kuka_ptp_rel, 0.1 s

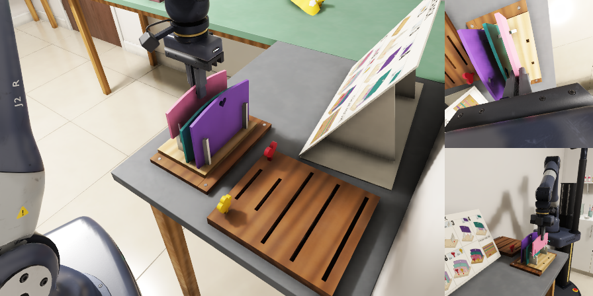R joints -33 34 83 0 64 14, 450 256 140, 0 0 -100, -33 94 0, 5. Torso joints 466. Camera 201 -254 516, 36 62 -70, 83 -55 -6

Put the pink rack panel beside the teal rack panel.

PTP_REL {A1 0.00, A2 0.52, A3 0.47, A4 0.00, A5 -0.99, A6 -0.01}
GRIP(0.3)
